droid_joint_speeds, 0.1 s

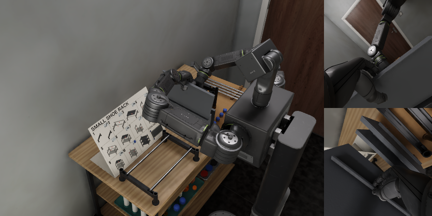R joints 84 66 -107 92 148 -54 84, 493 -207 277, 1 100 2, 4 2 -100, 0, tips 12 33 104, 20 45 106, 5 46 105, -9 36 47, -18 35 43. L joints 98 7 -106 81 137 -25 -44, 487 -192 348, 1 -34 -94, -1 94 -34, 41, tips 7 -5 104, 18 -58 106, 3 -59 105, -8 -34 56, -18 -33 50. Torso joints 850. Base. Camera -205 983 1407, 44 -60 -67, -81 -59 0

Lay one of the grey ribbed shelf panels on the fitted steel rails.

[0.03, 0.01, 0.00, 0.02, -0.01, -0.01, 0.03, 0.99, 0.000, 0.000, 0.000, 0.000, 0.000, 0.000, 0.000, 0.000, 0.000, 0.000, 0.000, 0.000, 0.000, 0.000, 0.000, 0.22, -0.01, 0.19, 0.01, -0.13, -0.19, 0.34, 0.49, 0.000, 0.000, 0.000, 0.000, 0.000, 0.000, 0.000, 0.000, 0.000, 0.000, 0.000, 0.000, 0.000, 0.000, 0.000, -0.011, 0.000, 0.000, 0.00]
